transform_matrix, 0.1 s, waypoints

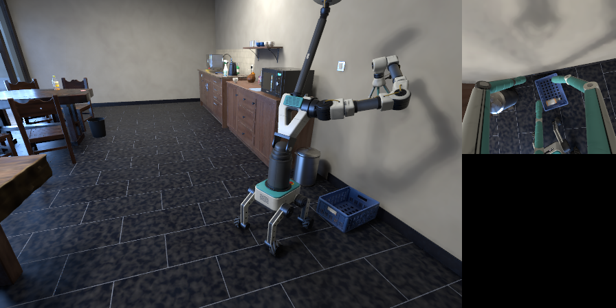R 660 -337 979, 39 -9 -92, -84 -45 -31, 65, tips 0 -40 200, 34 20 200, -34 20 200. Base. Camera -1274 -912 1314, 61 69 -40, 75 -66 1
matrix: 0.380 -0.838 0.392 0.660 -0.891 -0.446 -0.090 -0.337 0.250 -0.315 -0.916 0.979; gripper: 0.065; thumb: 0.000 -0.040 0.200; index: 0.034 0.020 0.200; middle: -0.034 0.020 0.200
base: 0.000 0.000 0.000

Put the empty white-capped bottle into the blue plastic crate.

matrix: 0.444 -0.837 0.320 0.647 -0.873 -0.485 -0.056 -0.323 0.202 -0.254 -0.946 0.887; gripper: 0.106; thumb: 0.000 -0.061 0.200; index: 0.054 0.031 0.200; middle: -0.053 0.030 0.200
base: 0.000 0.001 0.000
